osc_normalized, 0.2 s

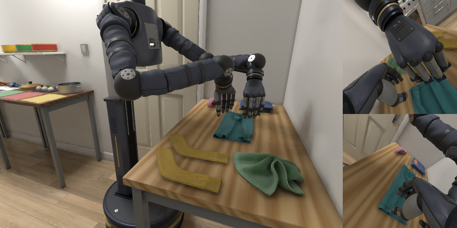R 474 -118 922, 0 2 -100, 1 100 2, 29, tips 15 25 124, 21 69 125, 4 69 125, -13 70 122, -28 72 109. L 581 -112 922, 0 -2 -100, 0 100 -2, 30, tips 15 -24 125, 21 -69 125, 4 -69 125, -12 -70 122, -27 -72 109. Base. Camera 569 -894 1172, -35 88 -32, 93 37 -2

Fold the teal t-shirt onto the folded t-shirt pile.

[0.002, -0.003, -0.103, 0.000, 0.000, 0.000, 0.39, 0.000, 0.000, 0.000, 0.000, 0.000, 0.000, 0.000, 0.000, 0.000, 0.000, 0.000, 0.000, 0.000, 0.000, 0.000, 0.004, 0.000, -0.110, 0.000, 0.000, 0.000, 0.38, 0.000, 0.000, 0.000, 0.000, 0.000, 0.000, 0.000, 0.000, 0.000, 0.000, 0.000, 0.000, 0.000, 0.000, 0.000, 0.000, 0.000, 0.000]
